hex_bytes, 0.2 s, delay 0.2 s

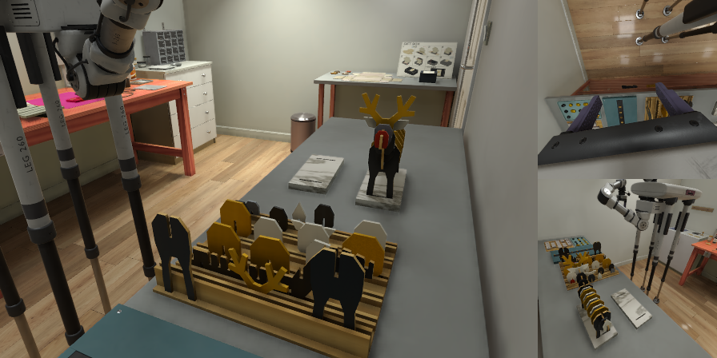R -537 44 564, 0 100 0, 25 0 97, 94. Base. Camera 493, -1 41 91, 100 2 0

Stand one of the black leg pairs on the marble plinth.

71380E87C804801625C4C800800800
